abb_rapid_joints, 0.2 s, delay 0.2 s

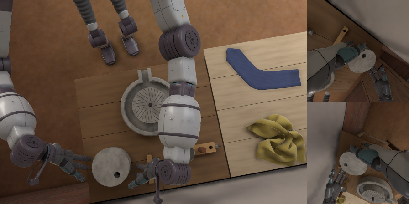R joints 51 40 -13 99 70 -79 133, 787 -265 911, 45 86 -22, 1 -25 -97, 59, tips 88 108 107, 47 180 115, 8 194 121. L joints 93 2 -52 40 88 -91 82, 844 -167 913, -53 -82 -22, -23 -11 97, 59, tips 89 -108 107, 47 -180 115, 8 -194 121. Torso joints 447. Camera 784 -5 1881, -13 5 -99, 38 93 0
T_ROB_R: MoveAbsJ [51.3,40.0,-13.0,98.5,70.2,-79.5,132.8], vmax, fine, tool0;
T_ROB_R: g_MoveTo 58.6;
T_ROB_R: Set_thumb [88.5,108.0,106.5];
T_ROB_R: Set_index [46.8,180.2,115.1];
T_ROB_R: Set_middle [7.8,193.8,120.7];
T_ROB_L: MoveAbsJ [92.7,2.1,-52.0,40.0,87.5,-90.5,82.3], vmax, fine, tool0;
T_ROB_L: g_MoveTo 59.2;
T_ROB_L: Set_thumb [88.6,-107.6,106.9];
T_ROB_L: Set_index [47.1,-180.5,114.7];
T_ROB_L: Set_middle [7.7,-193.8,120.6];
Set_torso [446.9];

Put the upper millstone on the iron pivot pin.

T_ROB_R: MoveAbsJ [50.8,38.2,-13.2,97.2,69.8,-77.1,131.3], vmax, fine, tool0;
T_ROB_R: g_MoveTo 51.7;
T_ROB_R: Set_thumb [88.2,107.9,106.8];
T_ROB_R: Set_index [45.8,172.2,124.1];
T_ROB_R: Set_middle [7.8,185.8,130.7];
T_ROB_L: MoveAbsJ [91.6,1.1,-51.3,38.7,88.0,-89.5,81.1], vmax, fine, tool0;
T_ROB_L: g_MoveTo 52.7;
T_ROB_L: Set_thumb [88.3,-107.8,106.9];
T_ROB_L: Set_index [46.1,-173.5,123.7];
T_ROB_L: Set_middle [7.7,-185.8,130.6];
